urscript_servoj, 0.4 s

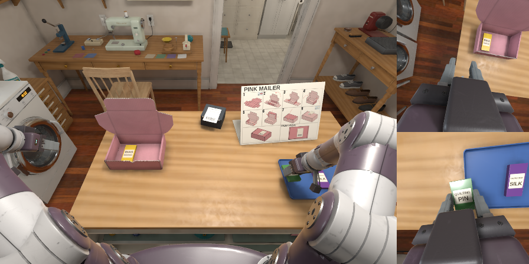R joints 34 20 40 90 38 20 -74, 439 -384 964, 30 5 -95, 11 -99 -2, 49. L joints 52 10 28 86 39 41 -78, 425 499 1149, 53 0 -85, 0 -100 0, 36. Torso joints 777. Base. Head 0 47. Camera 21 0 1653, 68 0 -73, 0 -100 0
servoj([0.5889, 0.3574, 0.7043, 1.5691, 0.6616, 0.3525, -1.2974]) # right
rq_move(123) # right
servoj([0.9028, 0.1668, 0.4911, 1.5087, 0.6859, 0.7220, -1.3670]) # left
rq_move(157) # left
set_torso([0.777])
set_base([0.000, 0.000, 0.0000])
set_head([-0.0005, 0.8208])

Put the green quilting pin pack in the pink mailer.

servoj([0.3061, 0.3775, 0.5569, 1.7325, 0.4360, 0.3164, -0.7961]) # right
rq_move(150) # right
servoj([0.9033, 0.1675, 0.4909, 1.5080, 0.6863, 0.7236, -1.3676]) # left
set_base([0.000, 0.000, 0.0001])
set_head([0.0006, 0.8207])
